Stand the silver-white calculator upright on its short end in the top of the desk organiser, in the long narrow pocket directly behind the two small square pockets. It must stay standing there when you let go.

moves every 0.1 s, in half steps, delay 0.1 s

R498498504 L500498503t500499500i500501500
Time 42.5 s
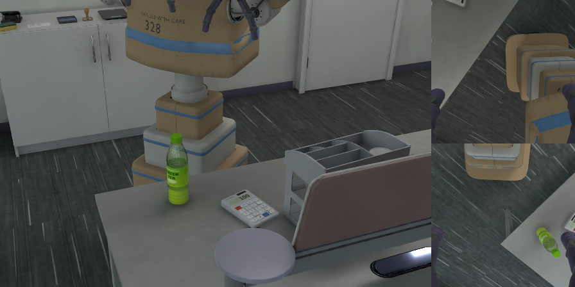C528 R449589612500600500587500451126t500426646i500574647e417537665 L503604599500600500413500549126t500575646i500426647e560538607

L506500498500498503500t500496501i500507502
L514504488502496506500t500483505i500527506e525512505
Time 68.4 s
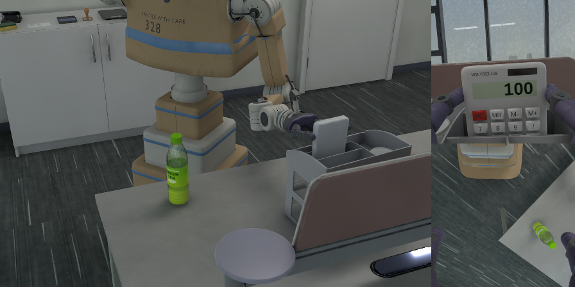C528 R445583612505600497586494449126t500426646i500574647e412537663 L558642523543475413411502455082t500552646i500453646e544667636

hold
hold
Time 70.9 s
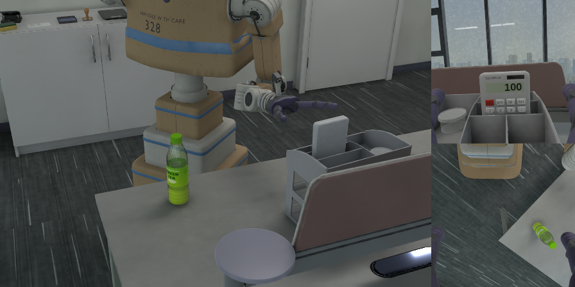C528 R445583612505600497586494449126t500426646i500574647e412537663 L549637543543476413411502455126t500575646i500426647e538667652

L497496505
hold
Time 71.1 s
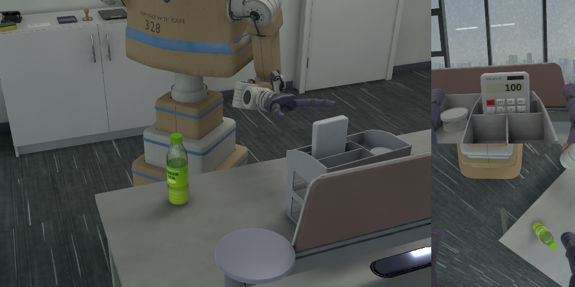C528 R445583612505600497586494449126t500426646i500574647e412537663 L548637544543476413411502455126t500575646i500426647e537666654

hold
hold
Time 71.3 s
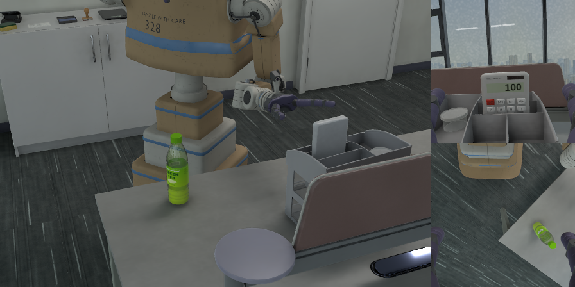C528 R445583612505600497586494449126t500426646i500574647e412537663 L548637544543475413411502455126t500575646i500426647e537666654

hold
hold
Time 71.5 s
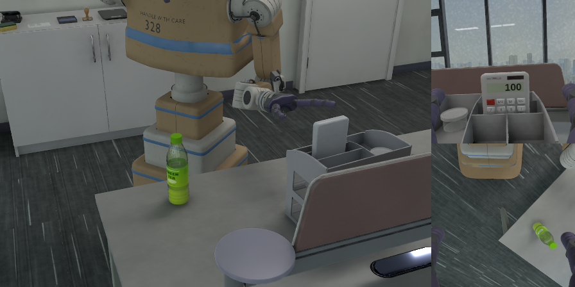C528 R445583612505600497586494449126t500426646i500574647e412537663 L548637544543475413411502455126t500575646i500426647e537666654

hold
hold
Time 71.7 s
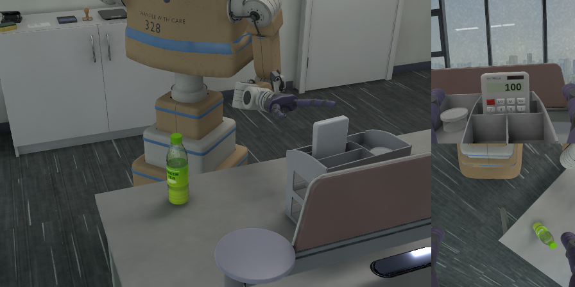C528 R445583612505600497586494449126t500426646i500574647e412537663 L548637544543475413411502455126t500575646i500426647e537666654

hold
hold
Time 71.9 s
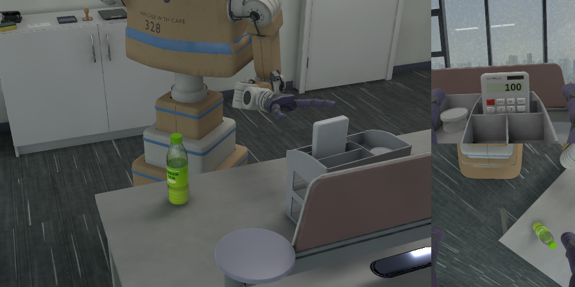C528 R445583612505600497586494449126t500426646i500574647e412537663 L548637544543475413411502455126t500575646i500426647e537666654

hold
hold
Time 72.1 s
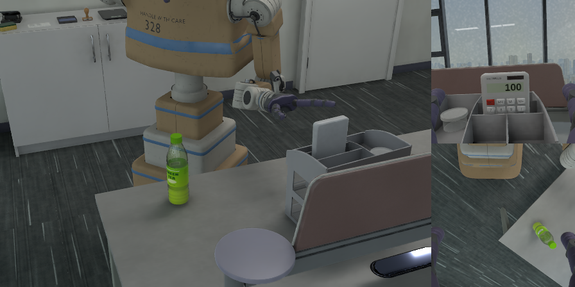C528 R445583612505600497586494449126t500426646i500574647e412537663 L548637544543475413411502455126t500575646i500426647e537666654

hold
hold
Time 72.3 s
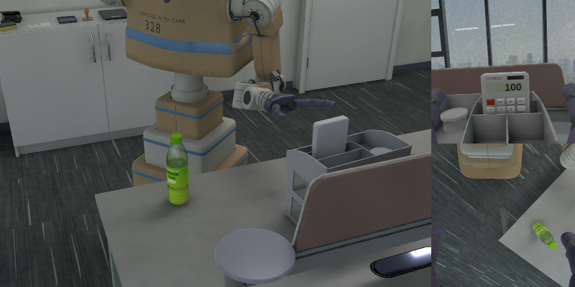C528 R445583612505600497586494449126t500426646i500574647e412537663 L548637544543475413411502455126t500575646i500426647e537666654

hold
hold
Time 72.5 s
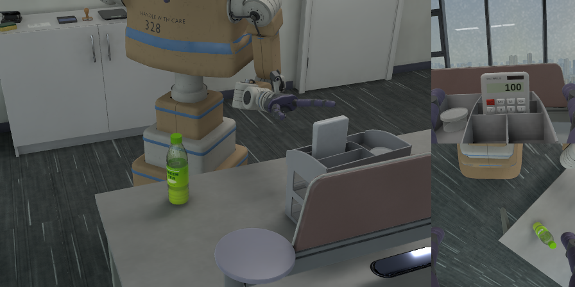C528 R445583612505600497586494449126t500426646i500574647e412537663 L548637544543475413411502455126t500575646i500426647e537666654

done
